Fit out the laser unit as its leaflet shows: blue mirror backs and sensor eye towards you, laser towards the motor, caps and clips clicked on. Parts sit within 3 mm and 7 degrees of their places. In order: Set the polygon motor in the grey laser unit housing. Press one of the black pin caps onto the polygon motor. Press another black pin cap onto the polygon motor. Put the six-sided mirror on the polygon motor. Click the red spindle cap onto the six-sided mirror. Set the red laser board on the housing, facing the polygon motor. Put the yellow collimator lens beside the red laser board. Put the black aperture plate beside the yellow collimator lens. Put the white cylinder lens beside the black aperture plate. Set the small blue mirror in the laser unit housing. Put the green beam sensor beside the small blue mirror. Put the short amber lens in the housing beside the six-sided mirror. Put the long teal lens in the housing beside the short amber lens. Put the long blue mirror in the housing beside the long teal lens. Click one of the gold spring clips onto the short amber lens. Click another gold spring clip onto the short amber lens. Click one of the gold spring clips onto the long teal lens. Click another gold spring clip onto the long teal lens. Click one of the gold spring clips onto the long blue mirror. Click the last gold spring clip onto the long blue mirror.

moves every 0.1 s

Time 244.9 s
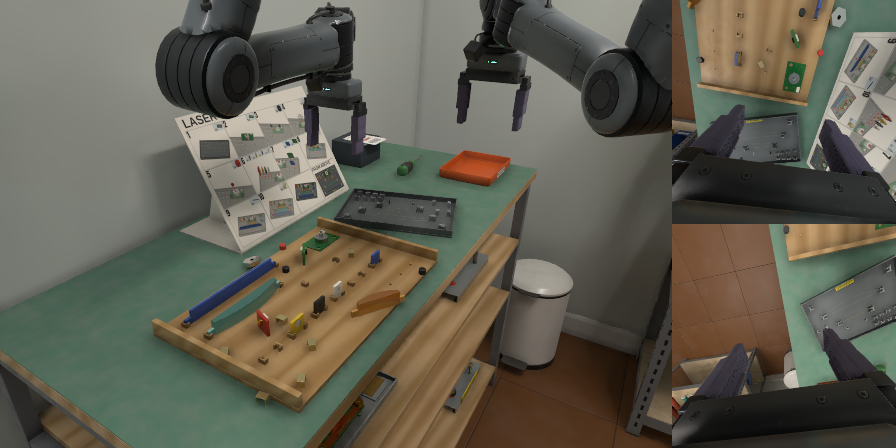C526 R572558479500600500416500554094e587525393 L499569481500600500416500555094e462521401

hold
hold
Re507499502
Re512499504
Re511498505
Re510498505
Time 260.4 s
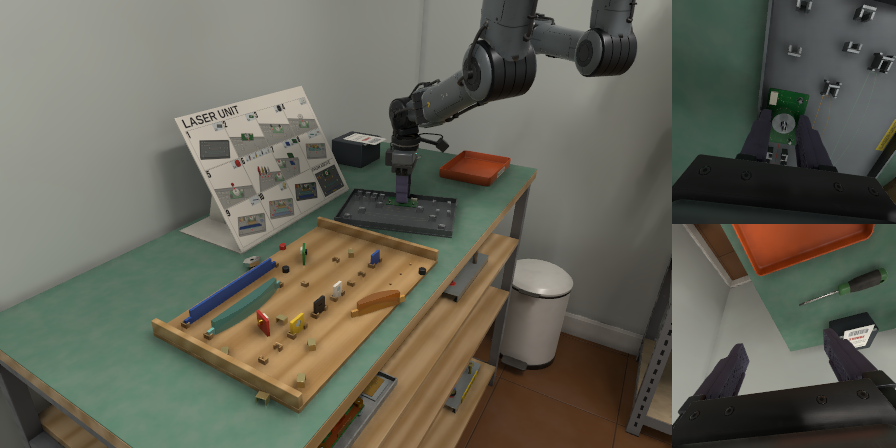C526 R595574620463588531435500424094e643530524 L541618534501600500473500404033e566528456

L500475495
L500473488500501500491
L499481473500503500500
L499492458499506500500
L499498444499507500500
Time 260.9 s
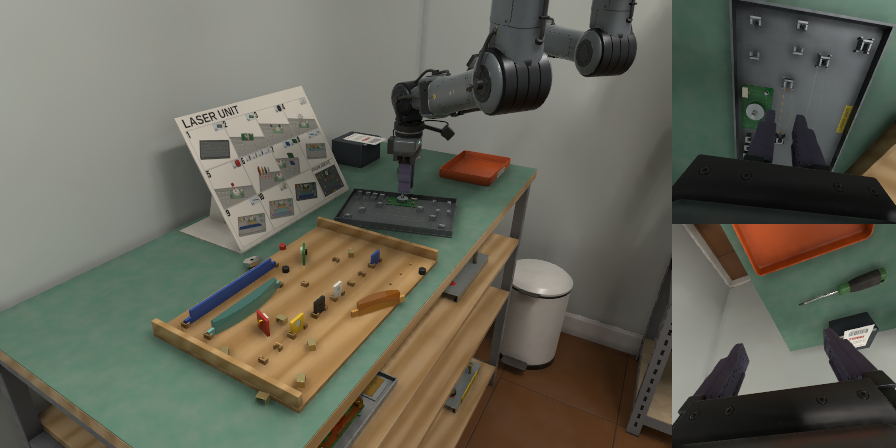C526 R594574620463588531435500424094e643530524 L541608520500600500467500406024e566530441

L499500438500507500500
L499501435500508500500
L498501435500508500500
L498501436500508500500
L499501436500508500500
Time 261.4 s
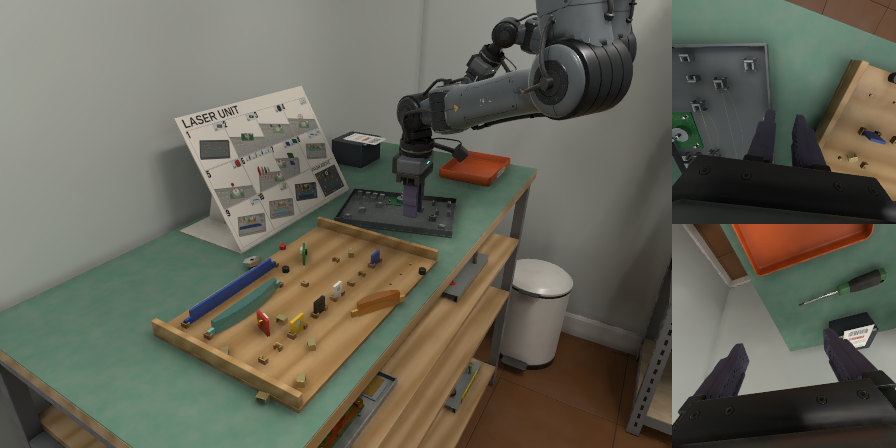C526 R594574620463588531435500424094e643530524 L541608485501600500453501412024e578524412

L499501436500507500500
L498500436500507501500
L499500442500507501500
L499501450499506500500
L499503462499505500500
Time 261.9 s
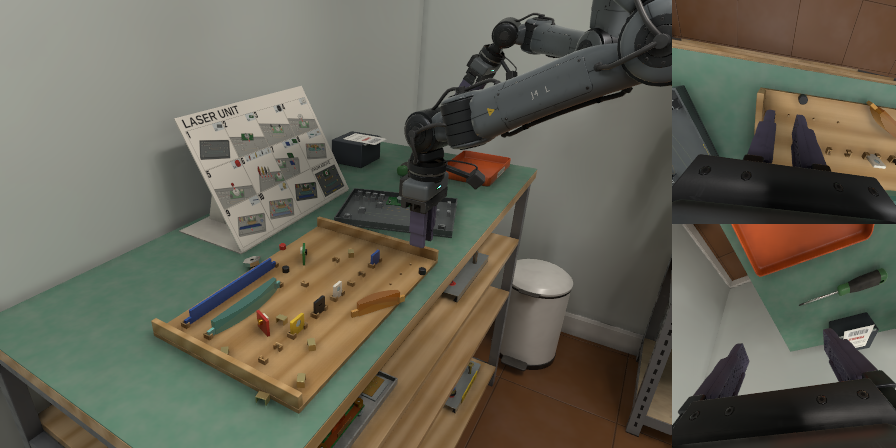C526 R595574620463588531435500424094e643530524 L540608454500600500442500418024e597512399

L499505473500503500500e508492494
L500507485500501500500e501497496
L500508494e498500499
L500506499e498501500
Le499501500
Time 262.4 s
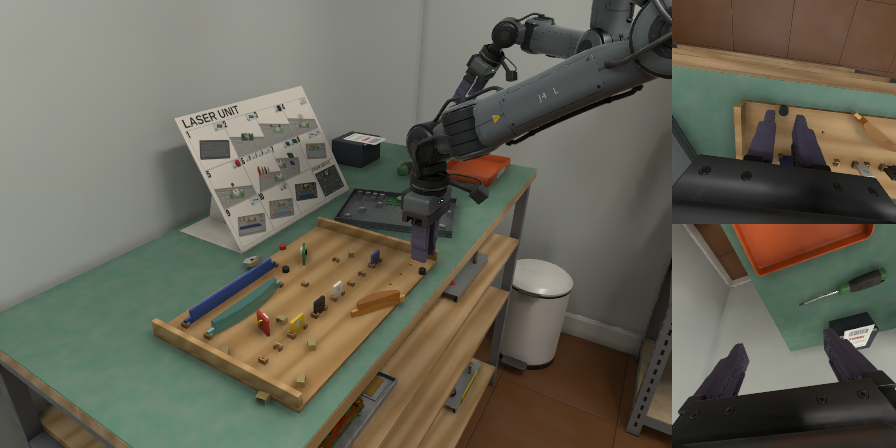C526 R595574620463588531435500424094e643530524 L540611448500600500441500420024e598510397

hold
hold
L500507500
L500515500
L500517501
L501514500
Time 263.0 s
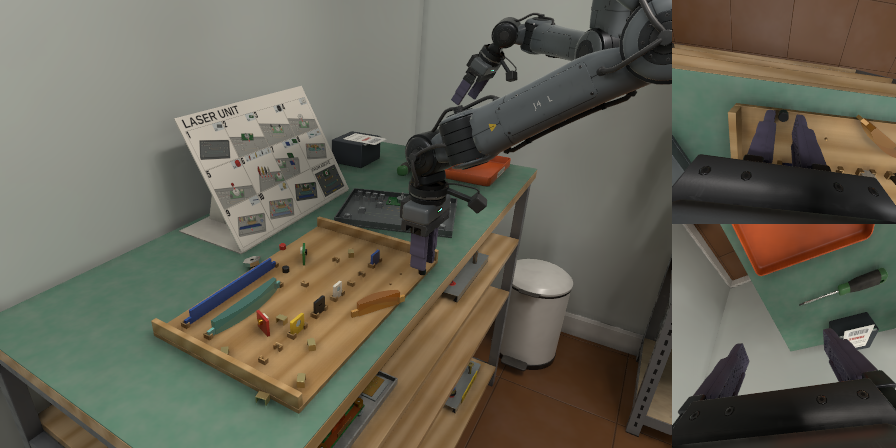C526 R594574620463588531435500424094e643530524 L540616448500600500441500419024e596512398

L500510500
L500507500
hold
L500501500
L500500500500501500476
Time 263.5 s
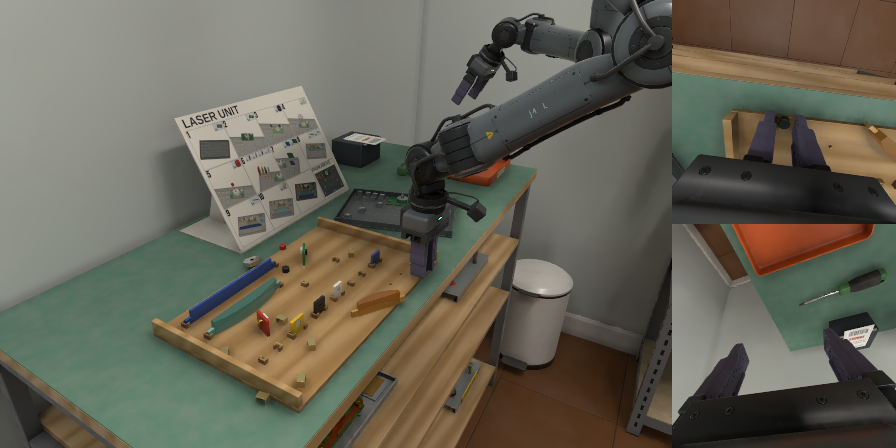C526 R595574620463588531435500424094e643530523 L540620448500600500441500420024e595513399

hold
L500500500500500500500
hold
hold
hold
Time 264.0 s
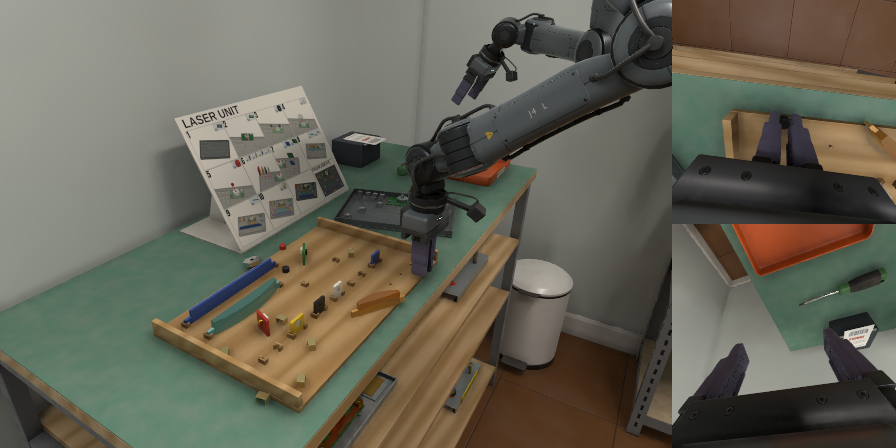C526 R594574620463588531435500424094e643530524 L540620448500600500440500420013e595513398

hold
hold
L500489500
L500477501
R500500500 L501473506
L501475516500501500500
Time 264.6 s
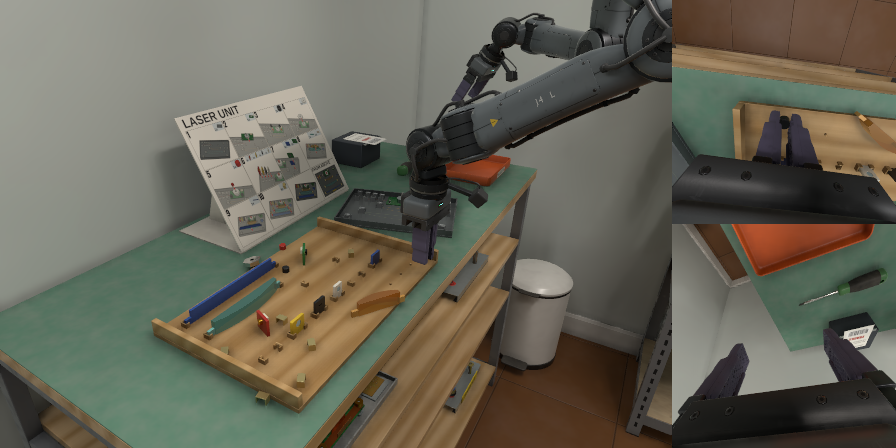C526 R594574620463588531435500424094e643530524 L540612449500600500440500420013e598510397

L503483533500502500500
L504493547500503500500
L505498558500503500500
L506500563500504500500
L506500564500504500500
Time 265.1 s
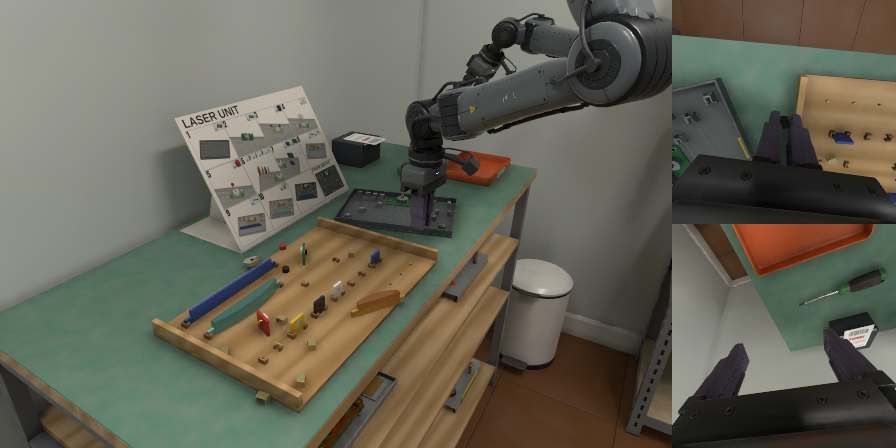C526 R594574620463588531435500424094e643530524 L543607476500600500436500423013e581519401

L506500565500504500500
L506499565501503499500
L507499565501503499500
L507500564500504500500
L506500561500504500500
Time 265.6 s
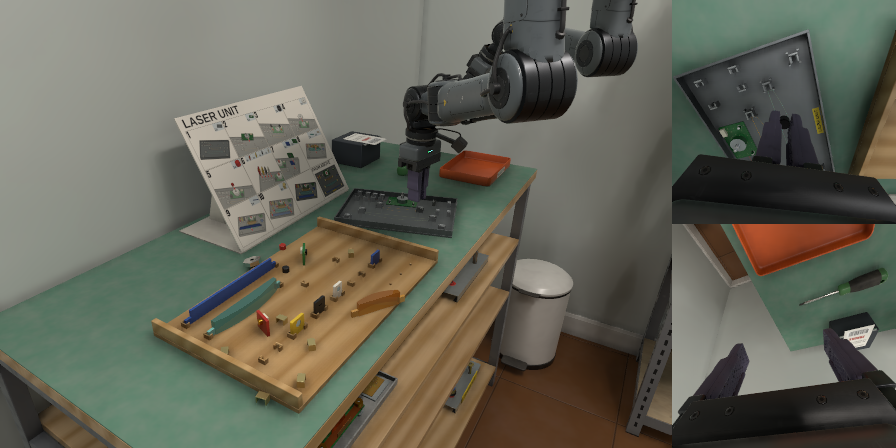C526 R595574620464588531435500424094e643530523 L546607511500600500431500428013e566529426

L505503551
L505509539501502500500
L502516522
L501520510500501500500
L501518502
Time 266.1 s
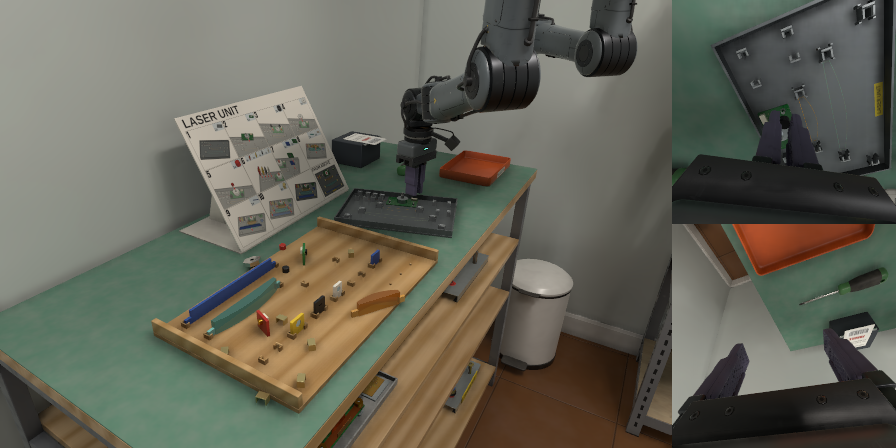C526 R594574620463588531435500424094e643530524 L547614529500600500428500430013e564530445

L500511501
L499505500
hold
hold
L500501499
L500503499
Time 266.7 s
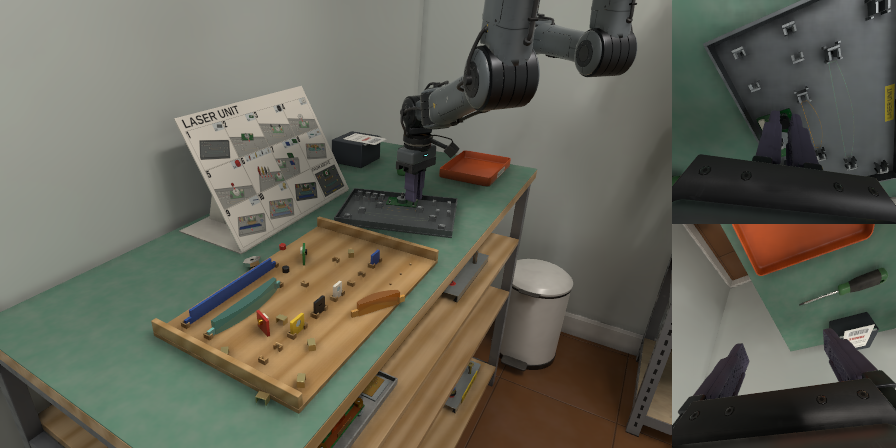C526 R594574620463588531435500424094e643530524 L547617529500600500428500430013e564530447

L500506500
L500508500
L500508500
L500507500
L500505500
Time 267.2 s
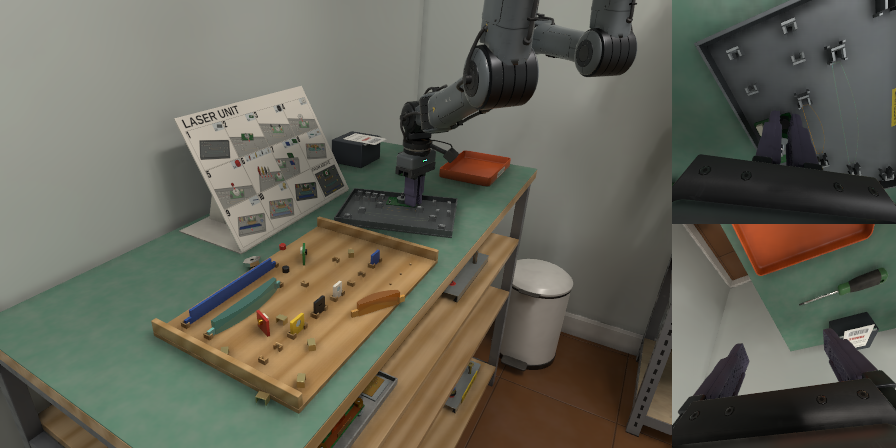C526 R594574620463588531435500424094e643530524 L547620529500600500428500430013e564529448

hold
hold
L500500500
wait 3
L500500501500500500510
L500500501500500500506
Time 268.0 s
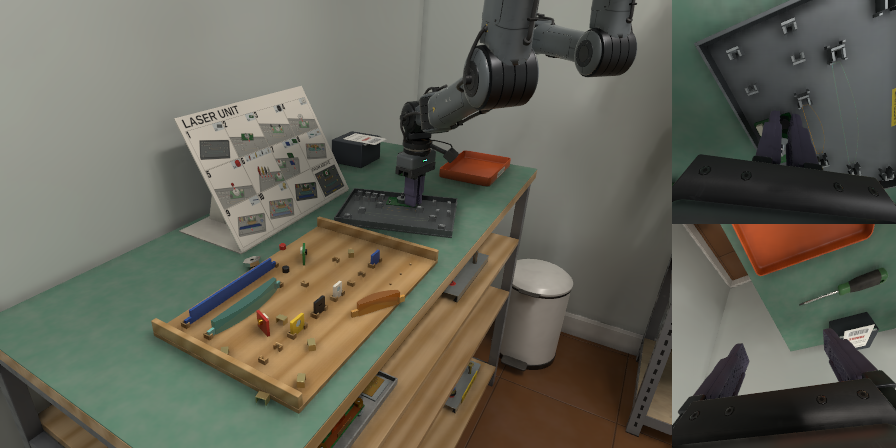C526 R594574620463588531435500424094e643530524 L547620529500600500428500430013e564530448

hold
hold
L500500500
hold
L500497499
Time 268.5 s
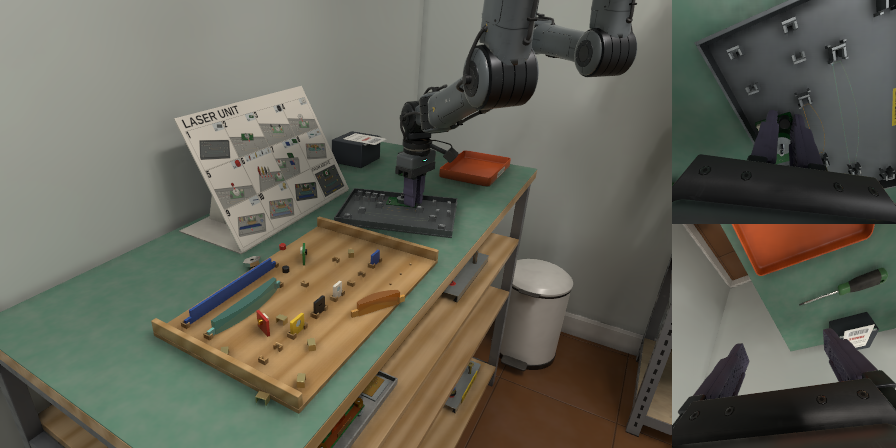C526 R594574620463588531435500424094e643530524 L547620529500600500428500430019e564530448

L500490500
L499482498
L496475495
L490475489500499500505
L481484480500497500500
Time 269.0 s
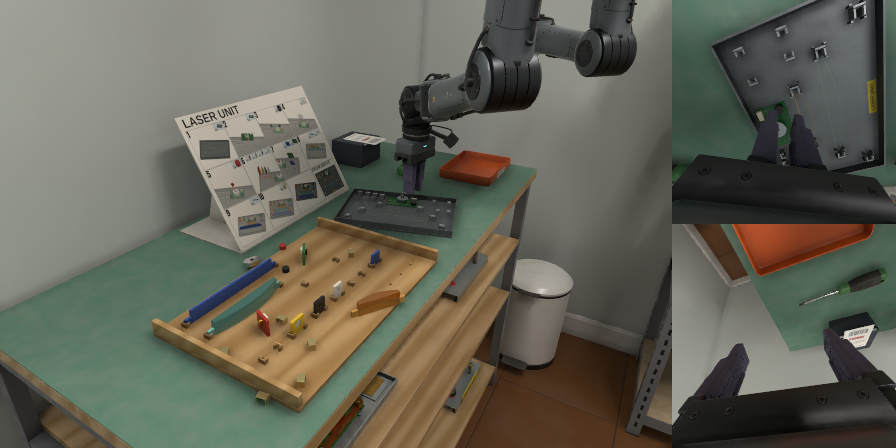C526 R595574620463588531435500424094e643530524 L546611528500600500428500430019e563530442

L472494469499496500500
L464499461499496500500
L459500456500496500500
L458500454500495500500
L458500454500495500500
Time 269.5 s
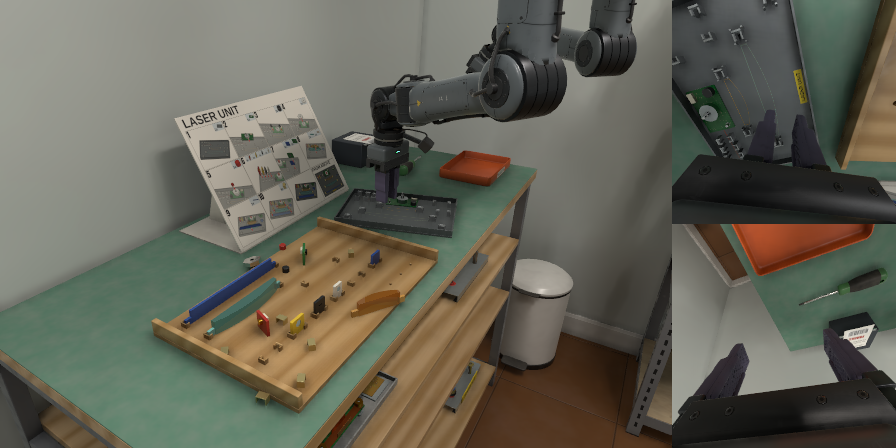C526 R594574620463588531435500424094e643530524 L528608508500600500434500425024e567530429

L458500455500495500500
L458500455500496500500
L458500455500496501500
L458501455500495501500
L458501454499495500500
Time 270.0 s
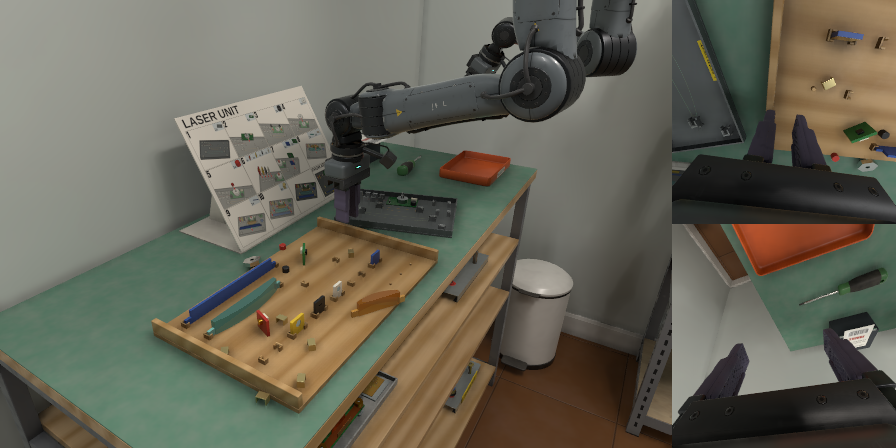C526 R595574620463588531435500424094e643530524 L503608480500600501441501419024e573529428

L458500455499495500500
L458499456500495501500
L461500458500495501500
L466500463500496500500
L472501470500497500500
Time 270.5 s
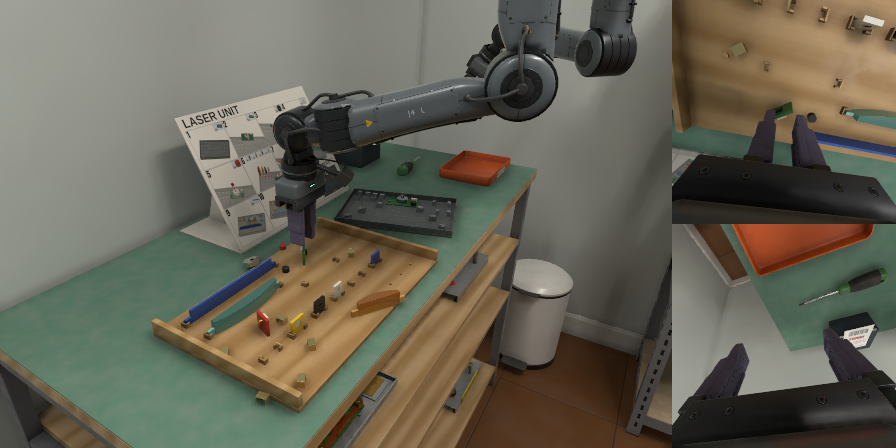C526 R594574620463588531435500424094e643530524 L483608459500600501448500414024e566530434

L479504478499498500500
L487506485499499500500
L494507493
L498507498
hold
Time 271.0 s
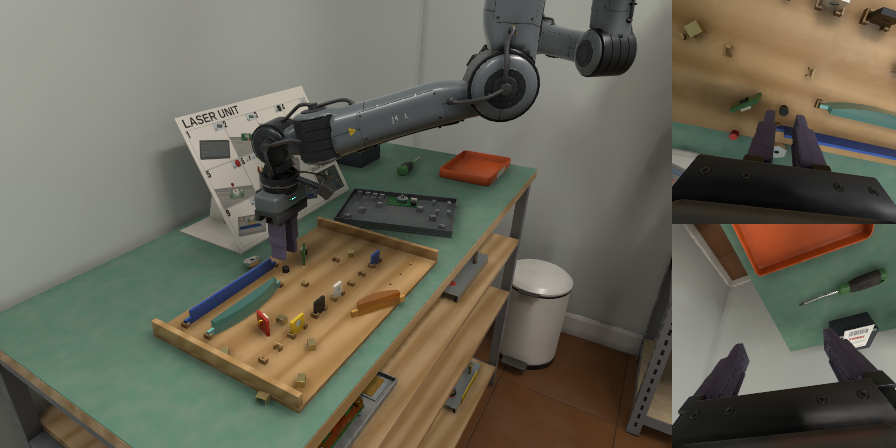C526 R595574620463588531435500424094e643530524 L475611450500600500450500413024e560530434

hold
L500500500
hold
L500503500
L500509500500499500500
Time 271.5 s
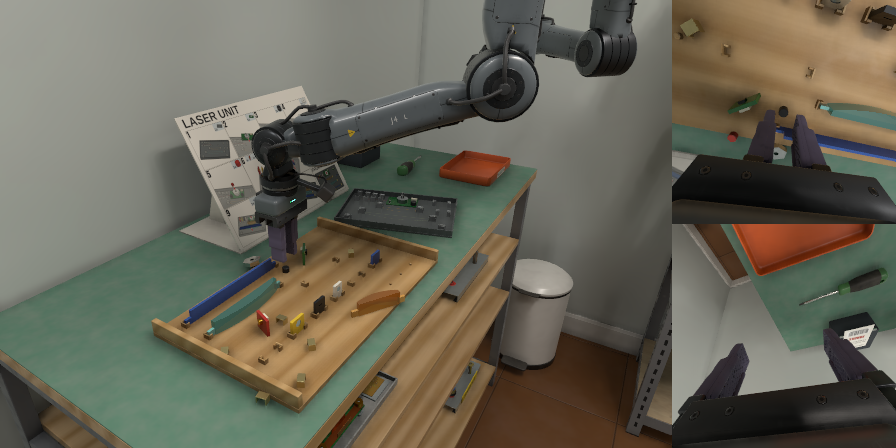C526 R594574620463588531435500424094e643530524 L475613450500600500450500413024e560530433

L500514501
L501516501
L501514500
L500510500
L499505500
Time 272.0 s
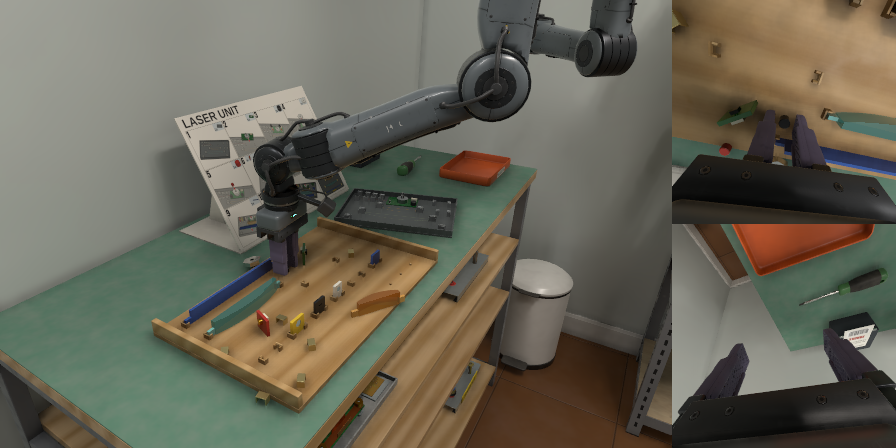C526 R594574620463588531435500424094e643530524 L475620450500600500451500413024e557530433

L500502500
hold
hold
L500500500500500500476
hold
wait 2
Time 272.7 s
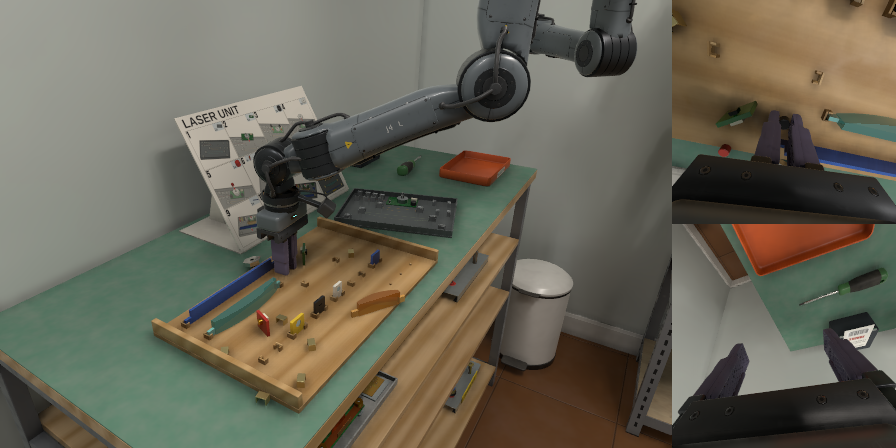C526 R594574620463588531435500424094e643530524 L475620450500600500451500413013e557530433

hold
hold
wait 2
L500489500
L501479501
L504474504
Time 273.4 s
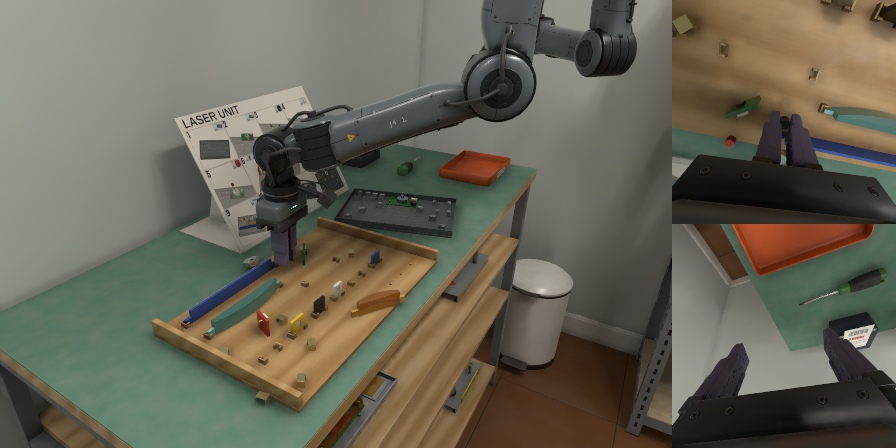C526 R594574620463588531435500424094e643530524 L476614450500600500451500413013e559530433

L508475511500499500500
L516483523500498500500
L524492534500497500500
L530498543500497500500
L534500548500496500500
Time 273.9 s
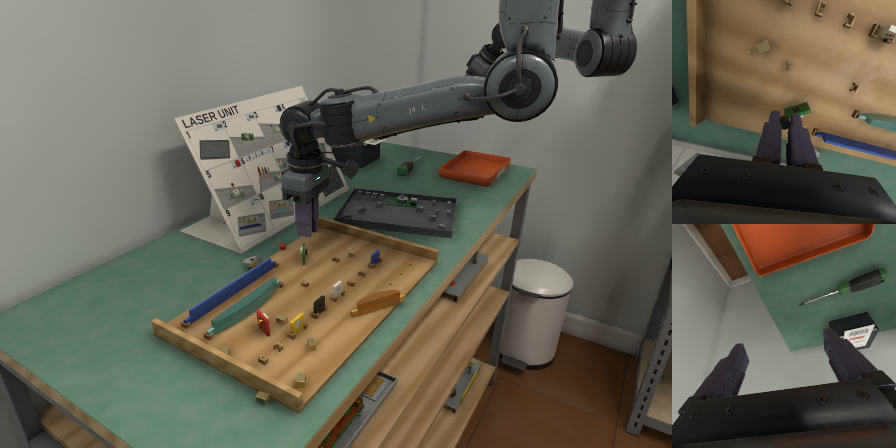C526 R595574620463588531435500424094e643530524 L487607467499600500455500411013e567530433

L535500550500496500500
L536500551500496499500
L536500551501496499500
L535500550501496500500
L535500550500496500500
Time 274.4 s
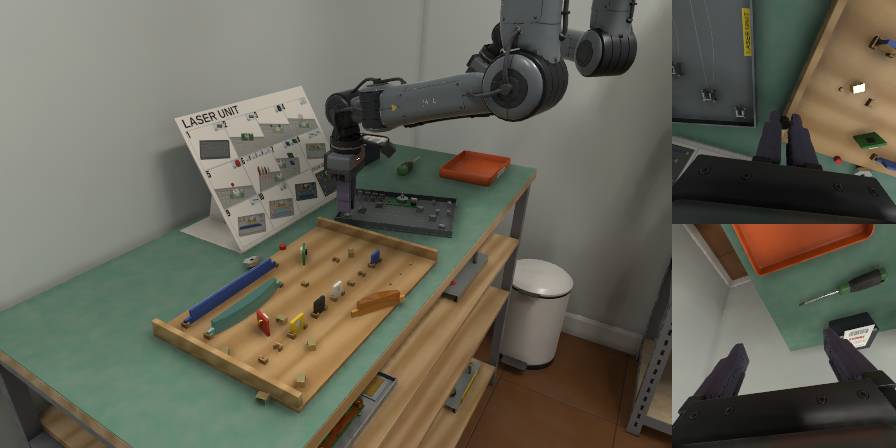C526 R595574620463588531435500424094e643530524 L507607495500600500463500407013e568530432

L535500550500496500500
L535500551500496500500
L535500550501496500500
L534500549501496500500
L533501546500496500500
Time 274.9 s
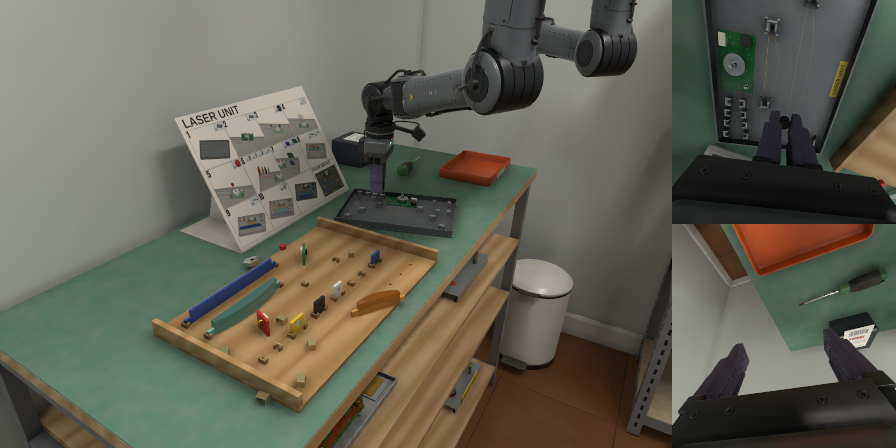C526 R594574620463588531435500424094e643530524 L524607520499600500470500405013e563530443

L526505538500497500500
L519510527
L511516515
L505519506
L501516501
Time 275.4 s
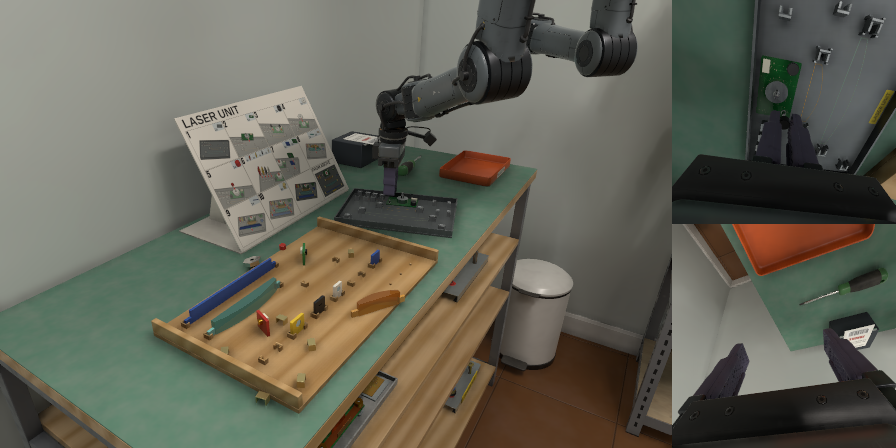C526 R595574620463588531435500424094e643530524 L533614533499600500472500404013e563528455

L500510500500499500500
L500505500
hold
hold
L500501500
L500503500
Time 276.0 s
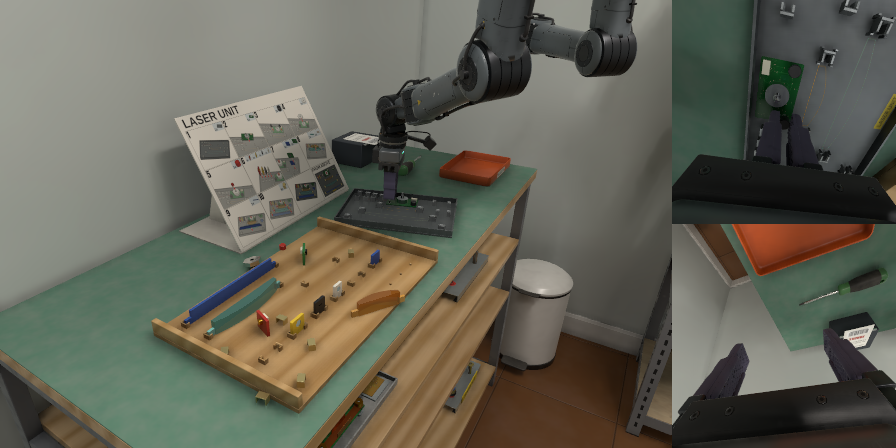C526 R594574620463588531435500424094e643530524 L533617533499600500473499404013e564528456

L500506501
L500508500
L501508500
L501507500501500499500
hold
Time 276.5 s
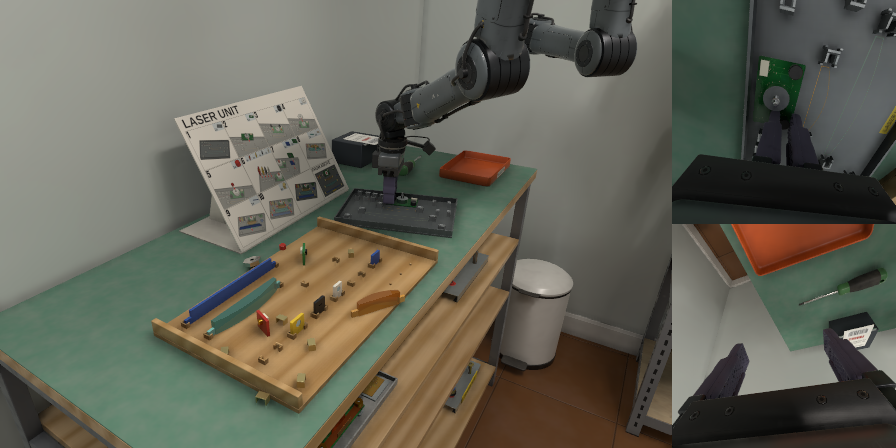C526 R594574620463588531435500424094e643530524 L533620533499600500473499404013e564528458

hold
L501500501
hold
hold
hold
L500500500
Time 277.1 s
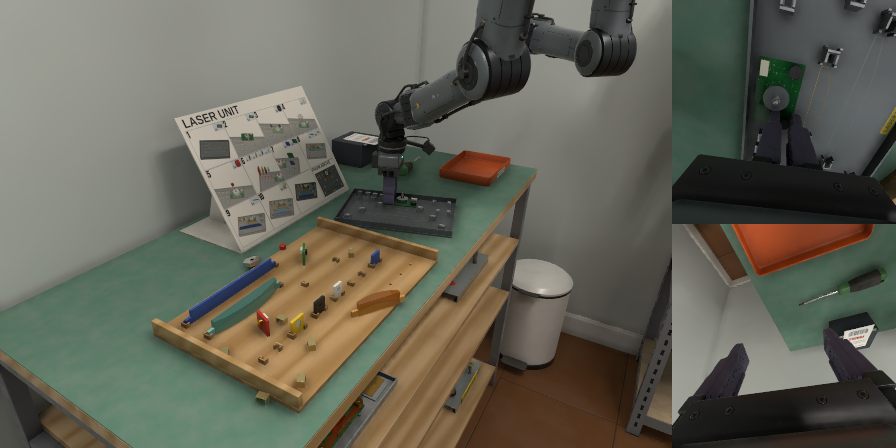C526 R594574620463588531435500424094e643530524 L533620533500600500473500404013e564528458

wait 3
L500500501500500500510
L500500501500500500506
hold
hold
L500500500
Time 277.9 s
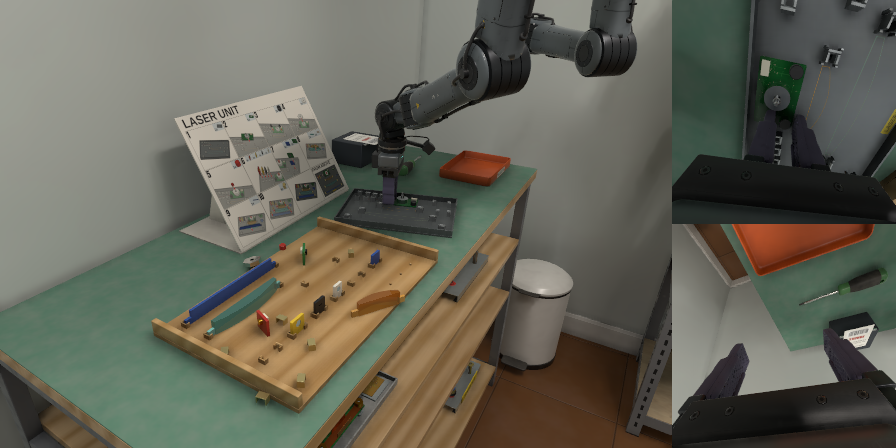C526 R594574620463588531435500424094e643530524 L533620533500600500473500404019e564528458

L500495499
L501488499
L499480498
L495474495500501500524
L486477487499501499500
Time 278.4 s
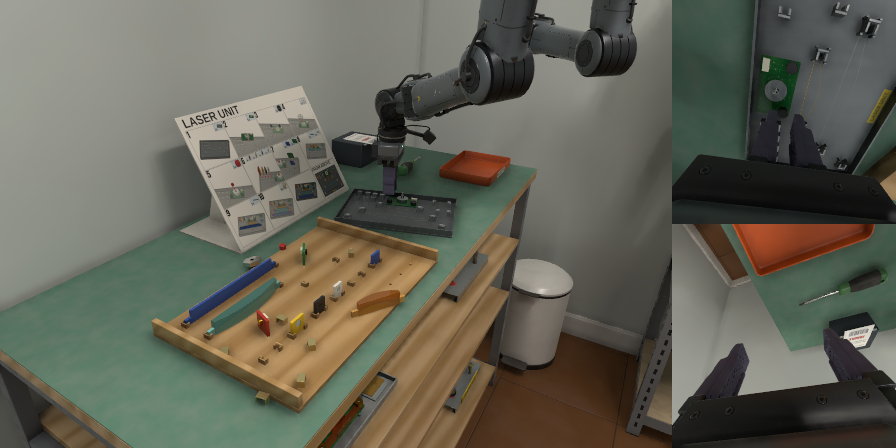C526 R595574620463588531435500424094e643530524 L532612532500600501472501404019e564529453

L477487478499502498500
L467495469499504497500
L461498462498505497500
L457499458498505497500
L456500458498505497500
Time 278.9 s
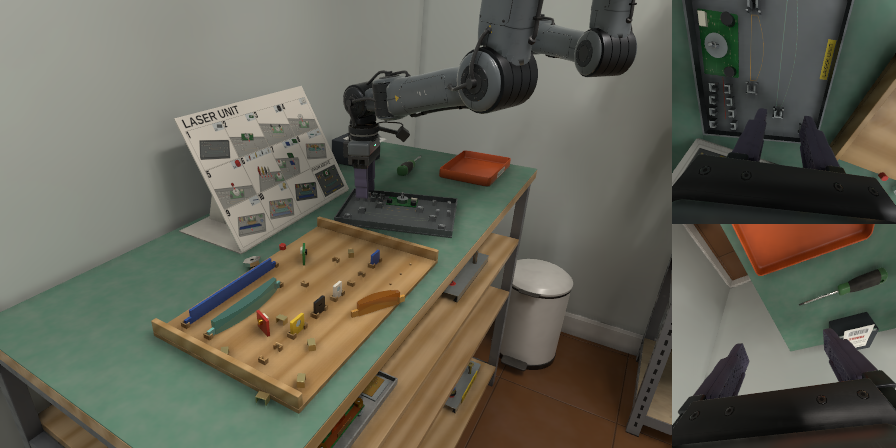C526 R594574620463588531435500424094e643530524 L514608515505600498466500406043e562530445

L456500458498505496500
L456500458498505496500
L455500458499505497500
L455499457499505497500
L456499457498505497500
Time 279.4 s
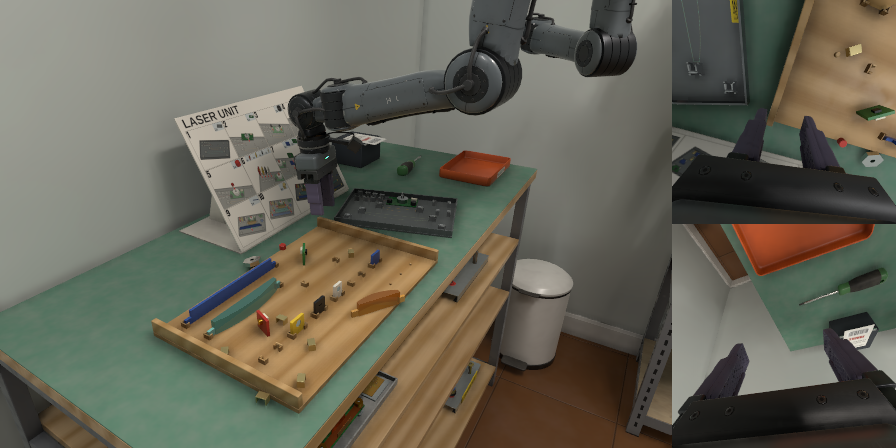C526 R594574620463588531435500424094e643530524 L490608491512599495457500410043e555530444

L456499458498505497500
L456499458498504497500
L457499459498504497500
L461499462498505497500
L466499467499504498500
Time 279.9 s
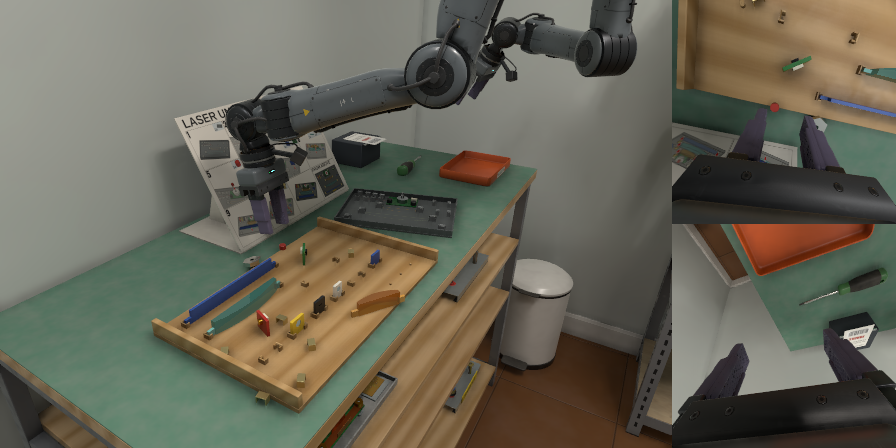C526 R594574620463588531435500424094e643530524 L467607468517598490449500414043e538527443

L474502475499503498500
L481505482
L489507489500501500500
L496508495500501500500
L499506499
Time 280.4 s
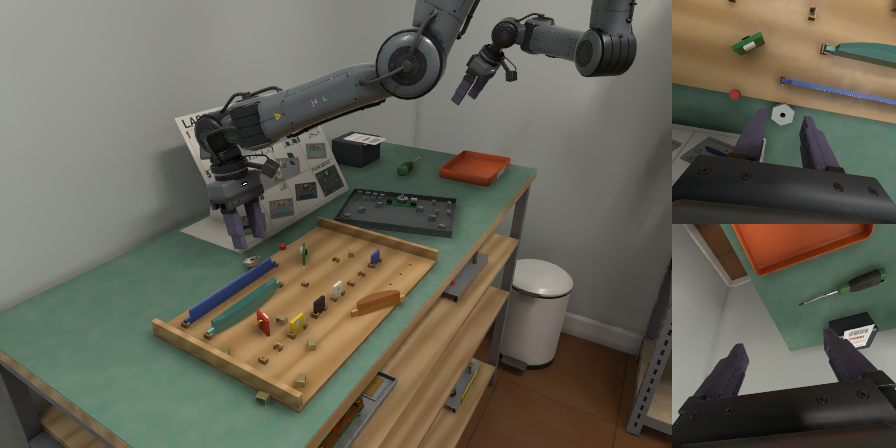C526 R594574620463588531435500424094e643530524 L458610459519598489446501416043e528524442

hold
hold
hold
L501502500
L499509501
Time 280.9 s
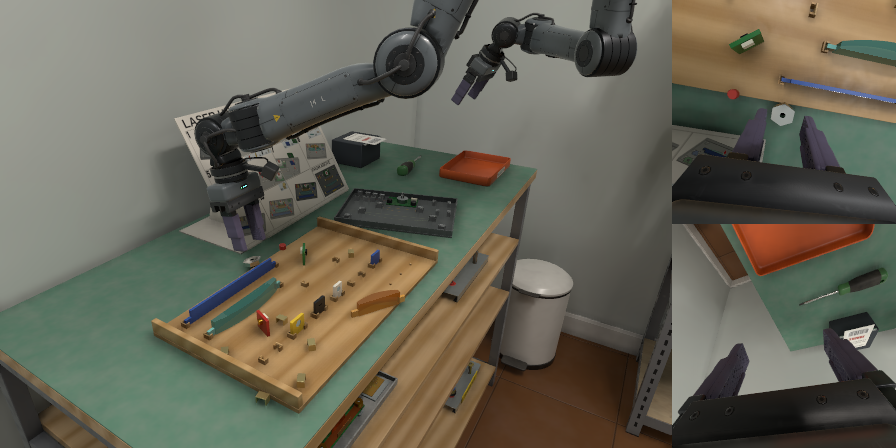C526 R594574620463588531435500424094e643530524 L458611459519598489446501416043e528524442

L498516502500501501500
L499519501
L502518500
L502513499
L501508499
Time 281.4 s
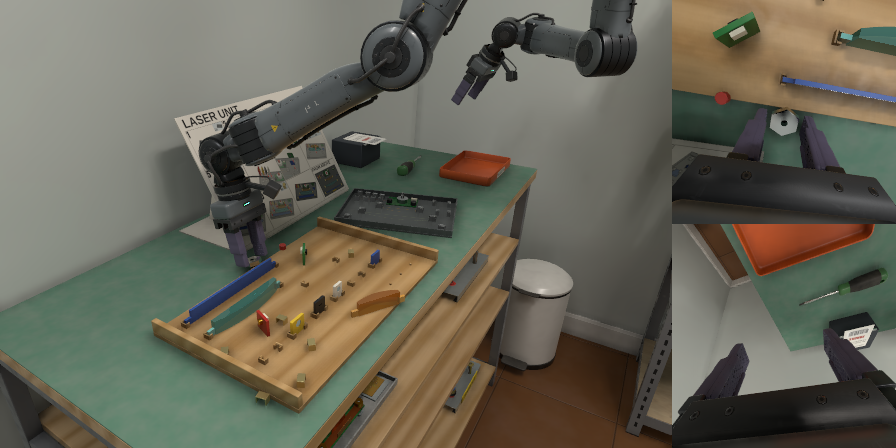C526 R595574620463588531435500424094e643530524 L458620460518598489445500417043e523521443

hold
hold
L500500500500500500460
L500501500500500500460
L500500500500500500460
hold
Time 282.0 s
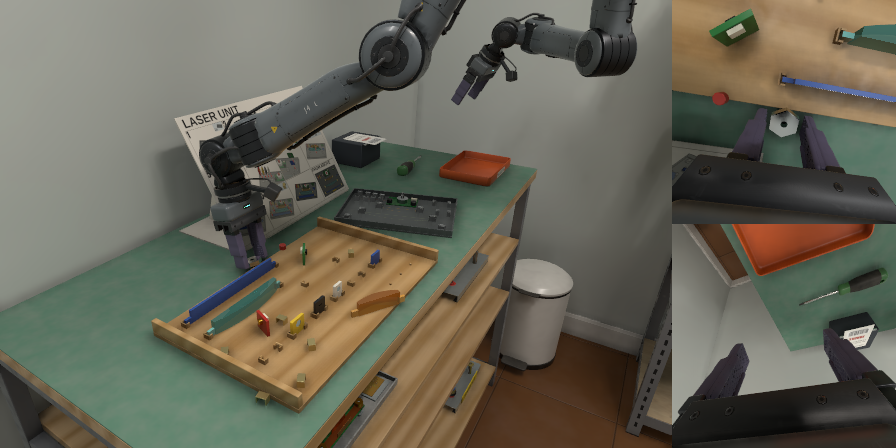C526 R594574620463588531435500424094e643530524 L458621459518598489445500417042e523521443

hold
L500500500500500500490
L500500500500500500490
L500500500500500500490
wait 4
L500489500
L501478501
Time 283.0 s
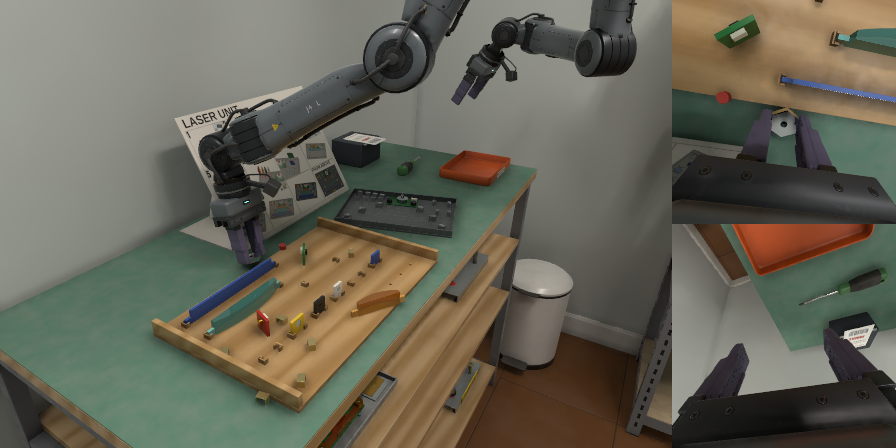C526 R594574620463588531435500424094e643530524 L458619459518598489445500417032e524522443

L505472504
L512471510500499500500
L523479521501497501500
L535490531501496502500
L544498538501496503500
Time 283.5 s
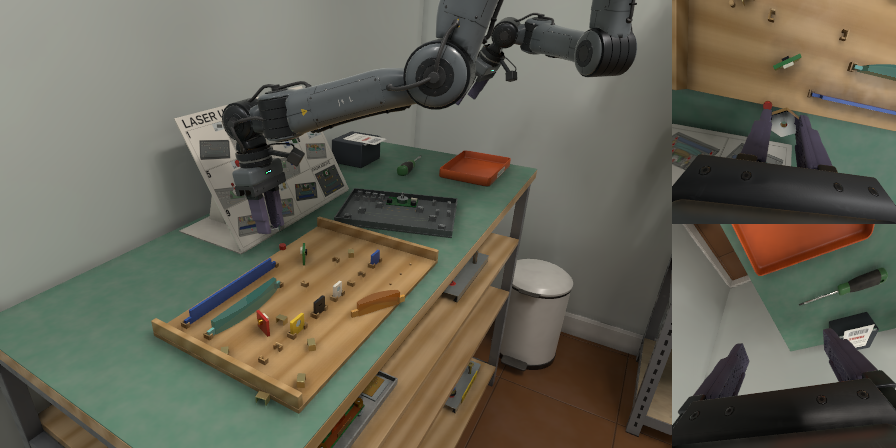C526 R594574620463588531435500424094e643530524 L469607470515598490449500414032e539528442

L548501542501495503500
L548501543502495503500
L548501544502495503500
L549501543501495503500
L549501543502495503500
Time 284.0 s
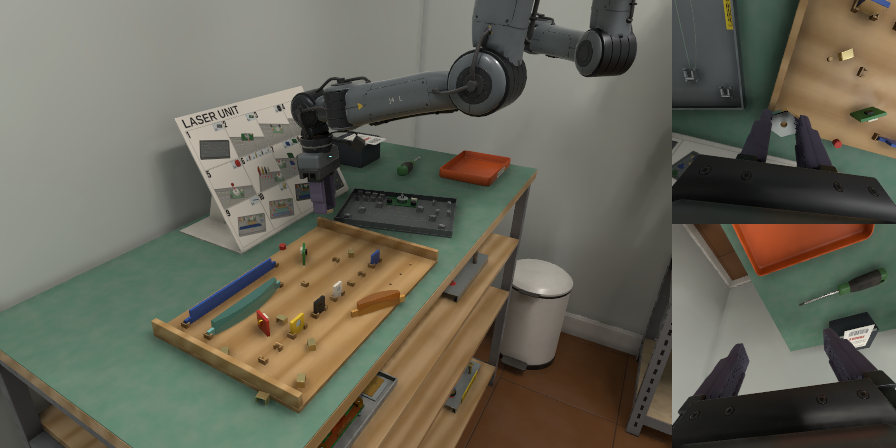C526 R594574620463588531435500424094e643530524 L494607492510599493456499410032e557530442

L548501543502495503500
L548500543502495503500
L548500543502495503500
L548500543502495503500
L548501543502495503500
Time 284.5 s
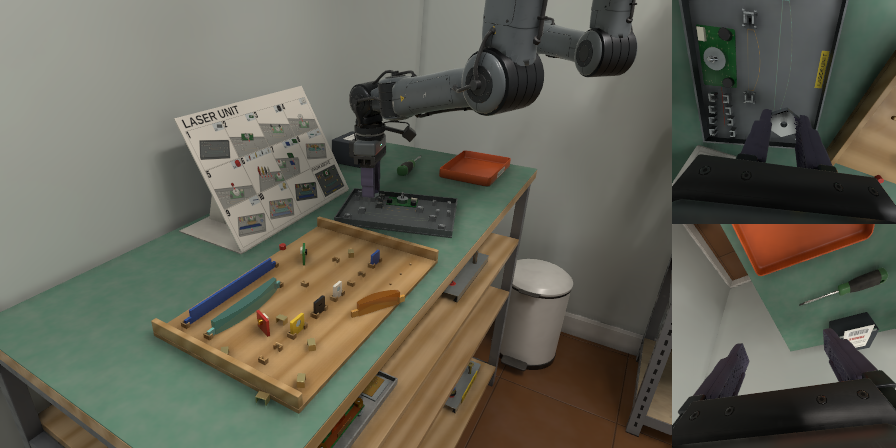C526 R594574620463588531435500424094e643530524 L523607518504600498466499406032e563530442

L547501542501495502500
L542500537501496502500
L534501531501496502500
L523507520501497501500
L512512511501499501500
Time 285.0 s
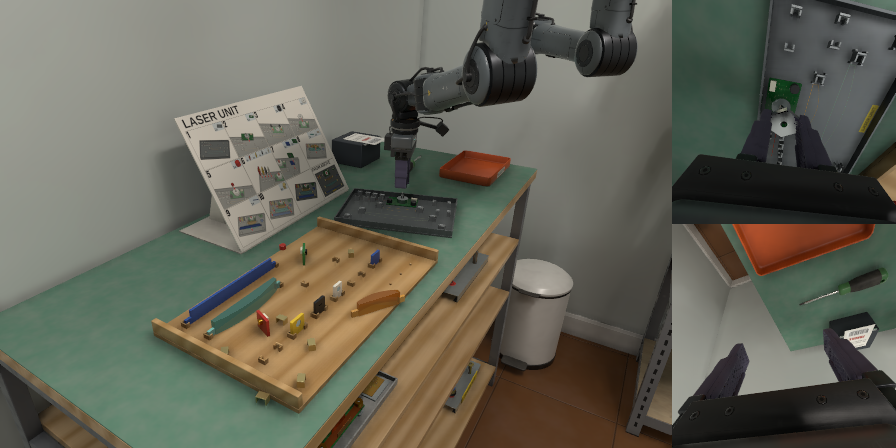C526 R595574620463588531435500424094e643530524 L541610534500600499473500404032e565529452

L505512504
L501509501
L500505500
hold
hold
L500502499
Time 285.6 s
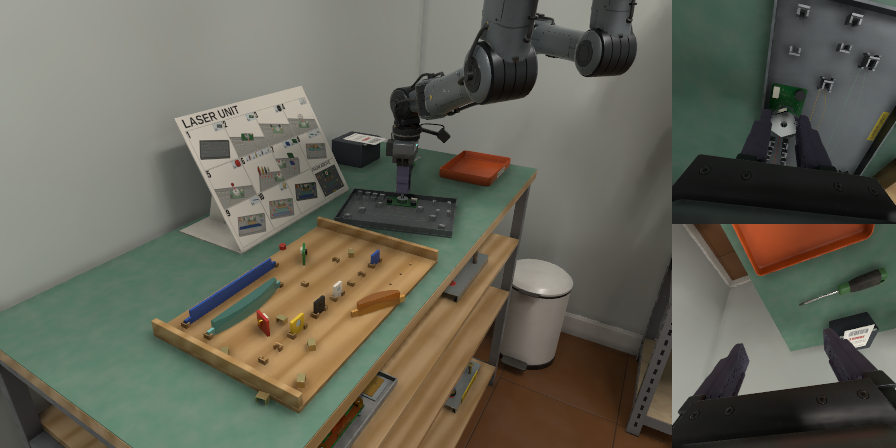C526 R594574620463588531435500424094e643530524 L542613535500600500473500404032e566529454

L499503499
L499505500
L500506500
L500507500
L500507500
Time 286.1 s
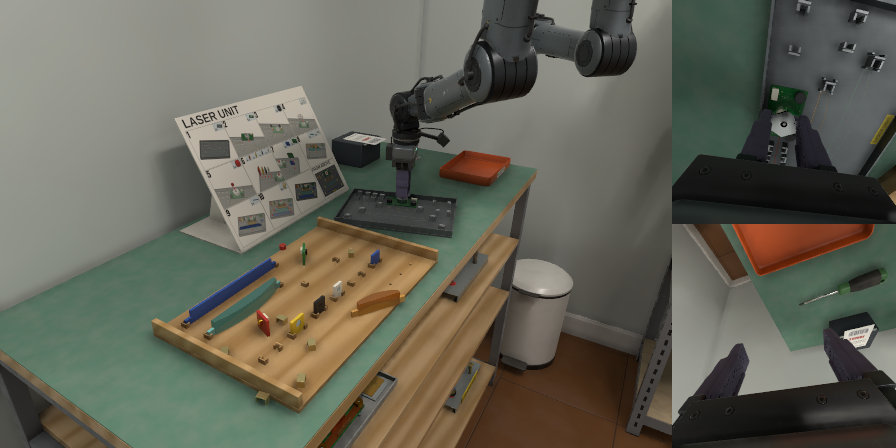C526 R594574620463588531435500424094e643530524 L541616534500600500473500404032e566528455

L500506500
L500505500
hold
L500503500
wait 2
L500500500
hold
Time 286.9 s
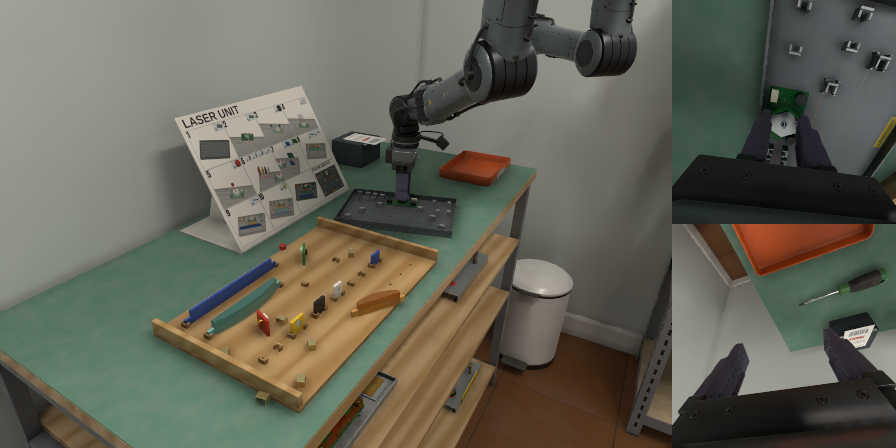C526 R595574620463588531435500424094e643530524 L541617535500600500473500404032e566528456

hold
hold
L500500500500500500510
L500500500500500500506
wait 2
L500497500
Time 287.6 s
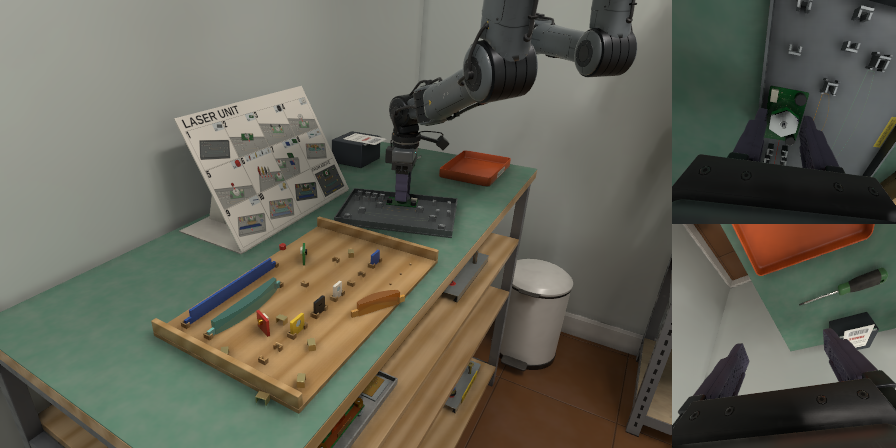C526 R594574620463588531435500424094e643530524 L541617535500600500473500404038e566528456

L500488500
L499481499
L495480495
L488483489500500500486
L477491480
